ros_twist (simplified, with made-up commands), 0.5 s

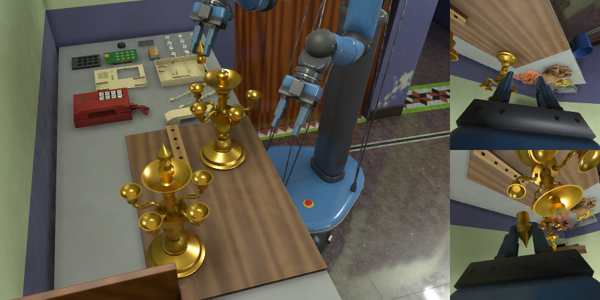R 572 136 361, 51 41 -76, -62 78 0, 30. L 467 439 270, 57 33 -75, -50 87 0, 48. Base. Camera 978 1153 955, -32 -68 -66, -90 43 0

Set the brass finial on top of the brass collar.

right_twist: {linear: {x: -0.059, y: 0.131, z: 0.042}, angular: {x: 0.00, y: -0.01, z: 0.36}}
right_gripper: {position: 0.000}
left_twist: {linear: {x: 0.000, y: 0.000, z: 0.000}, angular: {x: 0.00, y: 0.00, z: 0.00}}
left_gripper: {position: 0.048}
cmd_vel: {linear: {x: 0.000, y: 0.000}, angular: {z: 0.000}}
